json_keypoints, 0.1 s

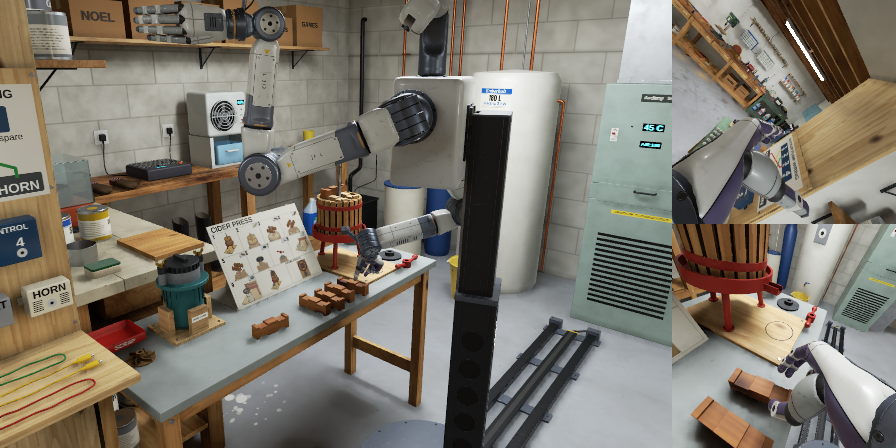R 307 -241 74, 39 -10 -92, -23 -97 0, 41, tips 15 19 124, 24 75 125, 6 75 125, -10 40 66, -21 39 59. L 547 418 882, 100 3 0, 3 -100 1, 96, tips 15 12 123, 21 -106 124, 4 -106 125, -13 -107 122, -28 -104 102. Base. Camera -186 1334 781, 33 -89 -30, -94 -35 0
{"right": {"points": [260.2, -229.1, 184.1, 314.2, -210.9, 74.2, 300.3, -270.2, 74.3], "thumb": [15.1, 18.8, 124.2], "index": [23.5, 74.5, 125.3], "middle": [6.4, 75.0, 125.4], "ring": [-9.8, 40.0, 66.0], "little": [-21.1, 38.9, 59.4]}, "left": {"points": [426.7, 415.2, 882.0, 548.2, 360.3, 882.4, 545.2, 476.3, 881.0], "thumb": [15.0, 12.0, 123.1], "index": [21.1, -105.7, 124.2], "middle": [4.0, -106.2, 125.3], "ring": [-12.6, -106.9, 121.5], "little": [-28.2, -104.4, 102.2]}, "base": [0.0, 0.0, 0.000]}

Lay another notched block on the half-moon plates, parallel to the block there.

{"right": {"points": [260.7, -230.0, 170.8, 315.6, -211.5, 61.4, 301.7, -270.6, 61.2], "thumb": [15.4, 19.0, 124.2], "ring": [-9.9, 39.9, 66.1], "little": [-20.8, 38.9, 59.5]}, "left": {"points": [426.8, 415.4, 881.8, 548.3, 360.4, 882.3, 545.3, 476.4, 880.9]}, "base": [-0.1, -0.2, 0.000]}
